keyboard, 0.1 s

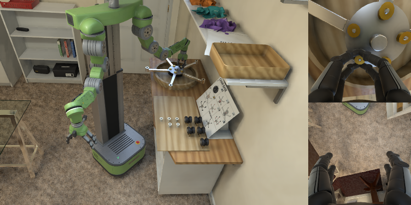R -342 1003 785, 0 100 0, 98 0 -20, 126, tips 18 -74 147, 18 74 147, -18 74 147, -18 -74 147. L 340 1103 1835, 0 100 0, -99 0 15, 0, tips 19 2 145, 18 -5 146, -18 -5 146, -18 6 147. Base. Camera 1978, 5 65 76, 100 -7 0

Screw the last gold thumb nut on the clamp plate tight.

L> e12
